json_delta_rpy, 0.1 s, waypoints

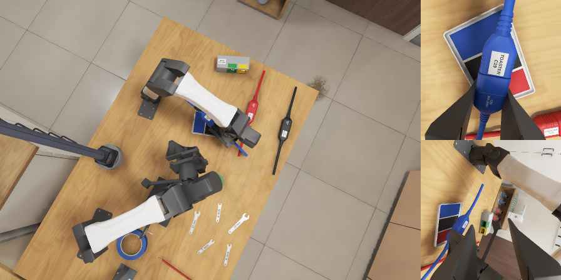R 261 114 1092, -40 78 -48, -47 27 84, 48. L 349 265 924, -13 2 -99, 38 92 -3, 37. Camera 402 66 1916, -5 14 -99, 94 35 0

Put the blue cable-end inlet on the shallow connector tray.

{"right": {"position": {"x": 0.4, "y": 0.5, "z": 0.3}, "rotation": {"roll": -0.3, "pitch": 0.2, "yaw": 0.0}}, "left": {"position": {"x": 0.7, "y": -1.9, "z": -22.0}, "rotation": {"roll": 0.9, "pitch": -1.7, "yaw": 2.0}, "grip": 0.37}}
